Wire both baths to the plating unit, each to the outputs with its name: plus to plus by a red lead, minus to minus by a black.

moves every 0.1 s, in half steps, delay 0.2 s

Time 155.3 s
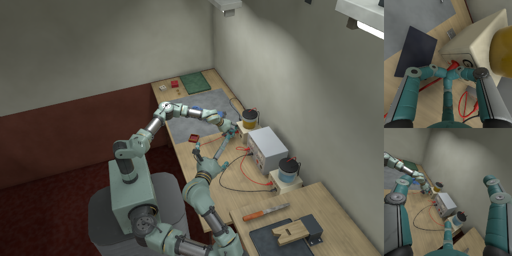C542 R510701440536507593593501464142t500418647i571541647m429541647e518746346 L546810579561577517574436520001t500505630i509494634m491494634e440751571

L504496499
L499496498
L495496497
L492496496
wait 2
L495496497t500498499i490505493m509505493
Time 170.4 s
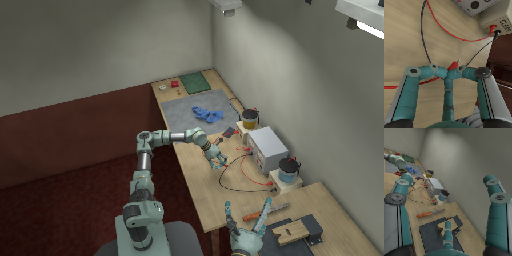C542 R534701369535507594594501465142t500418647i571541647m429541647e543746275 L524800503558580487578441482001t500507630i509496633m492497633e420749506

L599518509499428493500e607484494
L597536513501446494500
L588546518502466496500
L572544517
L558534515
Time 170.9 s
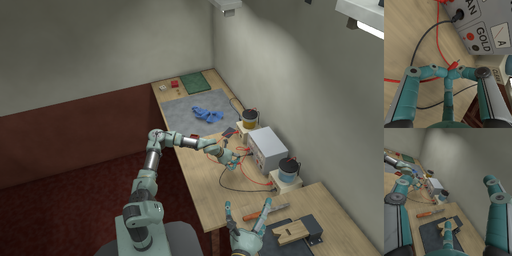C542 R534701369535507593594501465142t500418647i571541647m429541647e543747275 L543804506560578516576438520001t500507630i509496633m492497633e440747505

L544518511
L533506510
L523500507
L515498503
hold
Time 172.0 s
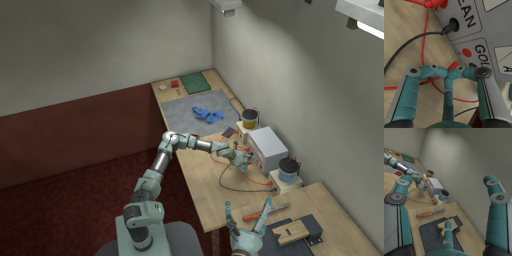C542 R534701369535507594594501465142t500418647i571541647m429541647e543746275 L556810510560578519574437523001t500507630i509496633m492497633e451749503

L520500502504498489500
L521500504
L521498504
L518496504
L515498503
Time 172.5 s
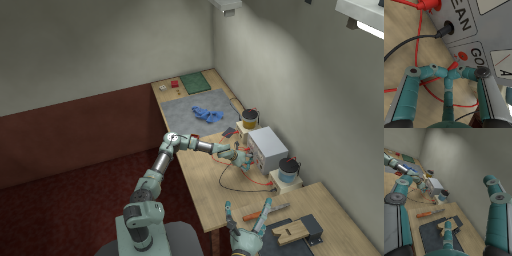C542 R534701369535507593594501465142t500418647i571541647m429541647e543746275 L560811511565574521570432522001t500507630i509496633m492497633e454751502

L511498501
L510496503
L510496503
L510496503
L508496501
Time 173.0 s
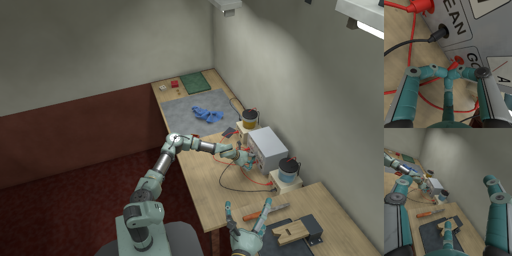C542 R534701369535507594594501465142t500418647i571541647m429541647e543746275 L563811512565573521570432522001t500507630i509496633m492496633e456751502

hold
hold
hold
L507496499
L514496502e519496492
L517496502e521496491
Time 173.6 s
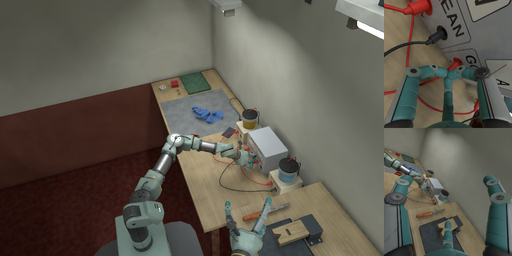C542 R533701369535507594594501465142t500418647i571541647m429541647e543746275 L564811513565573521570432522001t500506630i509496633m492496633e457751501

L520494502e523494490
L518494504m511506492
L518496504
hold
hold
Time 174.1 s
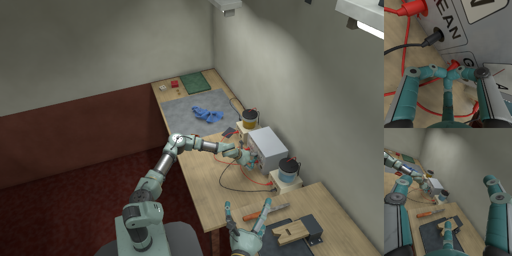C542 R533701369535507594594501465142t500418647i571541647m429541647e543747276 L566811513564574521570432523001t500505629i509495633m492495633e460750500

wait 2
L506496501
L502496499
L498496497
L495496497
L495496497
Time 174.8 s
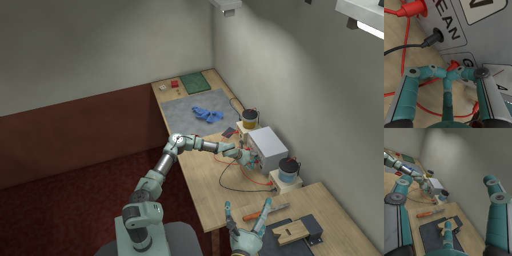C542 R534701369535507594594501465142t500418647i571541647m429541647e543747276 L566811513565574521570432522001t500505629i509494633m492495633e460750500

hold
hold
hold
hold
L498496497
hold
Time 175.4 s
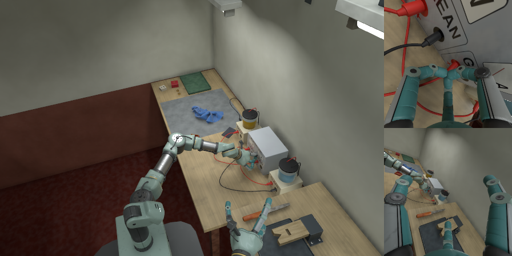C542 R534701369535507593594501465142t500418647i571541647m429541647e543746275 L566811513565573521570432522001t500506630i509496633m492496633e459750501

L496496498t500501500i494502495m506503495
Lt500508502i502498498m497498498
Lt500513503i507495499m492494499
Lt500512503i508493500m490493500
L498496497t500508502
Lm496498501
Lt500501500i501499501
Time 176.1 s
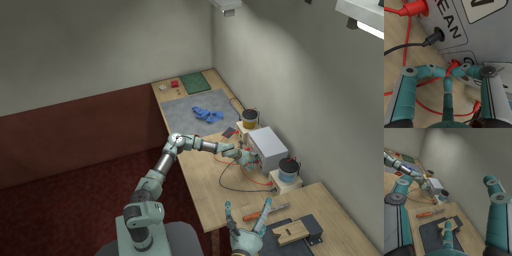C542 R534701369535507594594501465142t500418647i571541647m429541647e543746275 L565811513565573521570432522020t500519633i515491632m485491632e458750501

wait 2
L499494498
L499492498
L496488498
L492482496
L486476496
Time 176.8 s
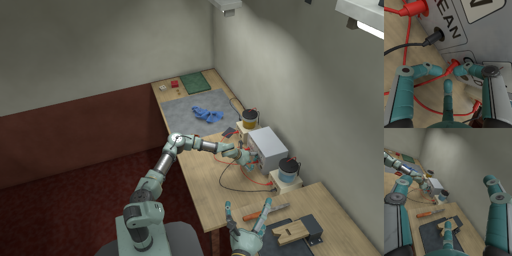C542 R534701369535507594594501465142t500418647i571541647m429541647e543746275 L565810513565573521570432522024t500520633i517490633m482490633e458750501

L478466492
L474460490
L473458491
L475464491
L481472492
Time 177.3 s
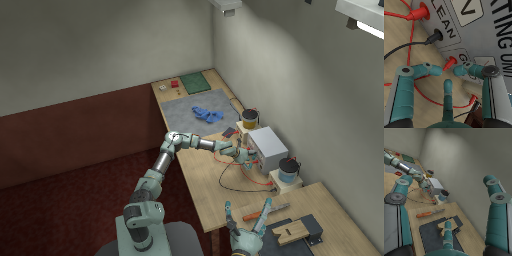C542 R534701369535507594594501465142t500418647i571541647m429541647e543746275 L561804512565573521570432522025t500520633i517490633m482490633e454747502

L488480494
L492488496
hold
hold
hold
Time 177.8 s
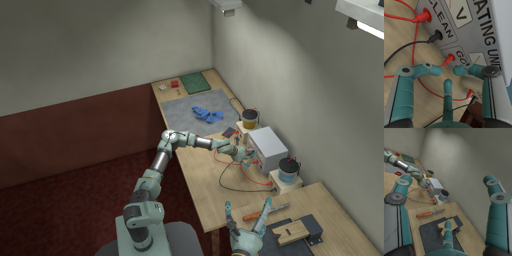C542 R534701369535507594594501465142t500418647i571541647m429541647e543746275 L559801511565573521570432522025t500520633i517490633m482490633e451746503

L488482494
L478466492
L464444487
L453430486500502500500
L445412482500504503500
L440402481498508504500
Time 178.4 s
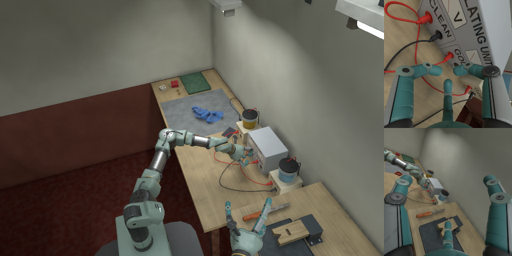C542 R534701369535507594594501465142t500418647i571541647m429541647e543746275 L555794509565573521570432522025t500520633i517490633m482490633e446744504

L440394481497512510500e456460502
L440392481497518512500e463456498
L442388482497522515500
L445390482496524518500
L449394484496524518500
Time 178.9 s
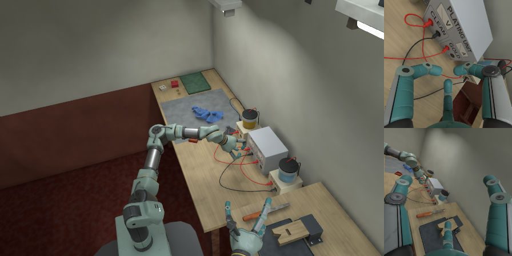C542 R534701369535507594594501465142t500418647i571541647m429541647e543746275 L542773506562577514575436516025t500520633i517489633m482490633e436736504

L455402485498524517500
L463420486498520514500
L471438489499516511500
L482460494
hold
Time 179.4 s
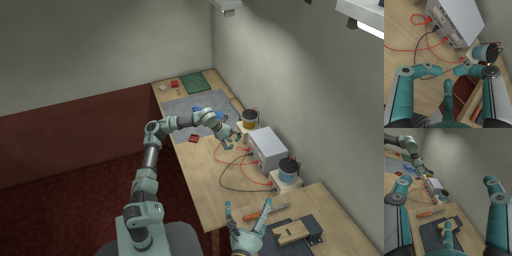C542 R534701369535507594594501465142t500418647i571541647m429541647e543746275 L534755503554584503584445505025t500520633i517489633m482490633e435728503

hold
hold
hold
B500503498
B499512493
B498525486
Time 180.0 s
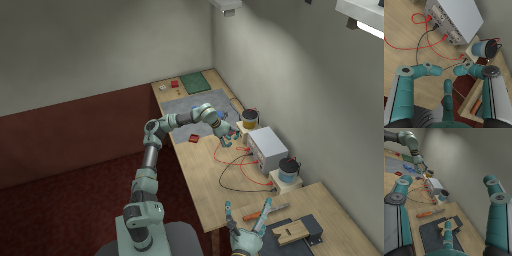C542 R534701369535507593594501465142t500418647i571541647m429541647e543746276 L533753503553585502585447504025t500520633i517489633m482490633e435727503

B497538480
B496549475
B496556471
B496560468
B496560468
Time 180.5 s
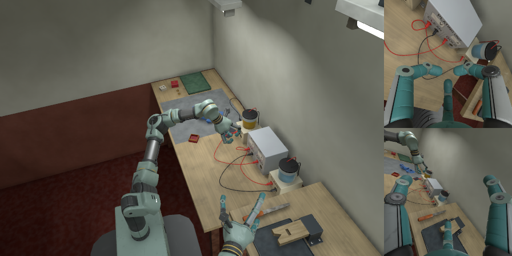C542 R527701379541507591591501459142t500418647i571541647m429541647e528746288 L536753513553585499585447498025t500520633i517490633m482490633e439727522

B496557470
B497551473
B498542477
B498531483
B498518490
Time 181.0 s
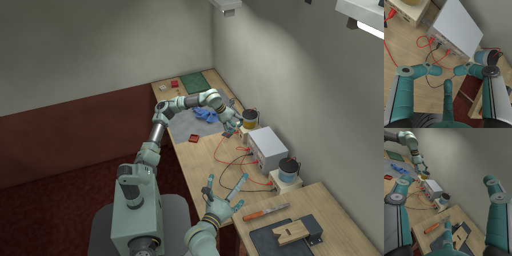C542 R519701398551507586586501449142t500418647i571541647m429541647e510747305 L542753530553585492584447489025t500520633i517490633m482490633e447727548

B499508496
B497509495
B493521489
B489535481
B486546476
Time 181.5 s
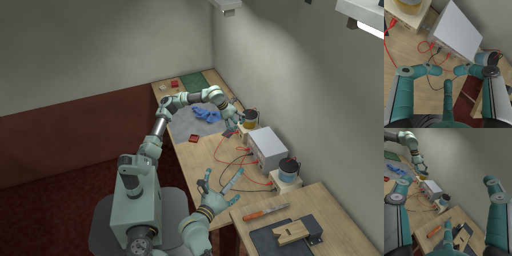C542 R517701400554507584584502446142t500418647i571541647m429541647e504747310 L545752532552585491583447485025t500520633i517490633m482490633e449727555

B484554472
B483559469
B483560468
B483557469
B485551472
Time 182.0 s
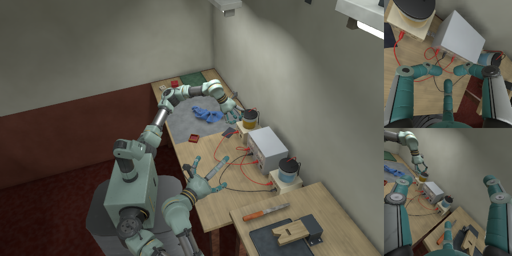C542 R504701420562507578578501438142t500418647i571541647m429541647e482746330 L545753547551584485581446478025t500520633i517490633m482490633e453727580

B487543477
B490533482
B494520489
B497509495
B496508496
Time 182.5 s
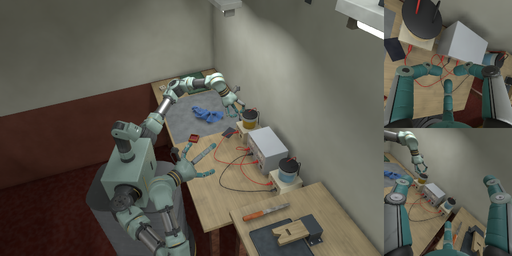C542 R496701436569507572572501431142t500418647i571541647m429541647e467747345 L548753559550585481579447471025t500520633i517490633m482490633e459727596

B490517490
B484530482
B478541477
B474549473
B472554470
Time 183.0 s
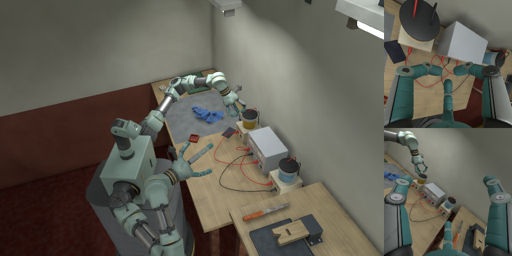C542 R491701439572507569569502428142t500418647i571541647m429541647e457746355 L548752560549585480578447467025t500520633i517490633m482490633e459727607

B472555468
B473553469
B475549472
B478541476
B483532482
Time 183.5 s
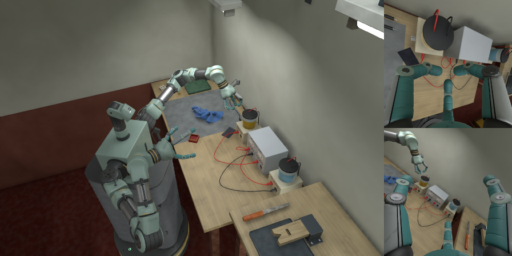C542 R476701462579507561561501421142t500418647i571541647m429541647e433747380 L547753576546585473574447459025t500520633i517490633m482490633e464727629

B489520489
B495509495
B495506495
B489514490
B480525483
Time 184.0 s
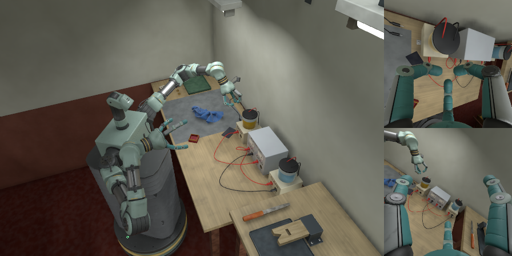C542 R471701471582507557557501418142t500418647i571541647m429541647e424747389 L547753582545585471572447455025t500520633i517490633m482490633e467727637

B472535477
B465543472
B462548469
B462549468
B463547469
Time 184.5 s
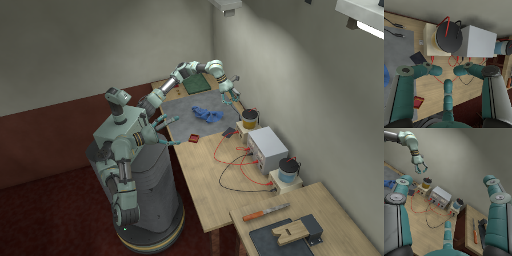C542 R458701485586507550550501414142t500418647i571541647m429541647e404746410 L543753589543584468568446449025t500520633i517490633m482490633e468727653

B466543471
B471537475
B477529481
B485519488
B493508495
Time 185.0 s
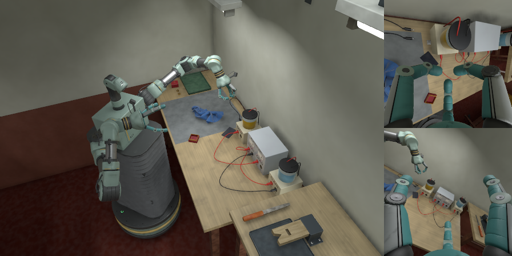C542 R445701506591507541541501409142t500418647i571541647m429541647e384747434 L540753600539584463562446443025t500520633i517490633m482490633e472727669

hold
hold
hold
hold
hold
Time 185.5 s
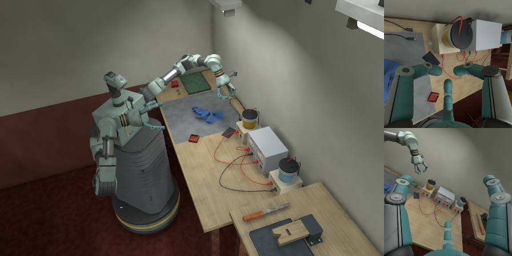C542 R444701506592507539539502408142t500418647i571541647m429541647e382747437 L540753599538585463561447441025t500520633i517490633m482490633e472727671

hold
hold
hold
hold
hold
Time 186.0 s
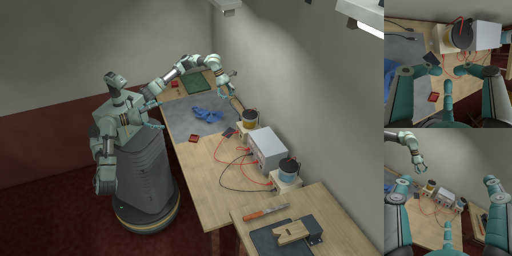C542 R443701508592507539539501408142t500418647i571541647m429541647e382746437 L540753601538585463561447442025t500520633i517490633m482490633e472727671

hold
L503508510502506499500
R497498500 L510520520502512496500
L519538534503522495500
L526548543505528493500
